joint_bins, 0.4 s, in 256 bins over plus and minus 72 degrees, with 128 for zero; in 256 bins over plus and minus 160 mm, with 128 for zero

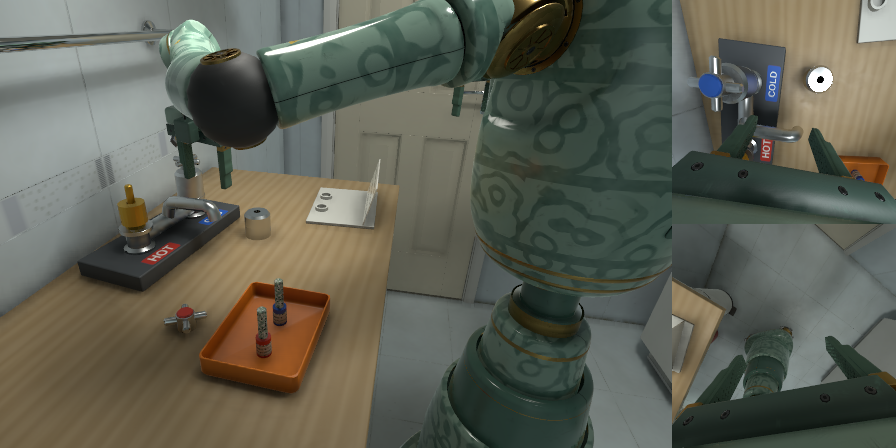R joints 93 54 -88 117 -127 111 -153, 414 -232 203, 0 0 -100, 0 -100 0, 110. L joints 38 71 -31 97 112 -111 -9, 433 473 143, 8 -4 -100, -87 -49 -5, 72. Torso joints 392. Base. Camera -266 698 409, 72 -53 -45, -58 -81 3

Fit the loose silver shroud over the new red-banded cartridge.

128 128 128 128 128 128 128 255 123 122 122 140 116 142 165 166 128 128 128 128
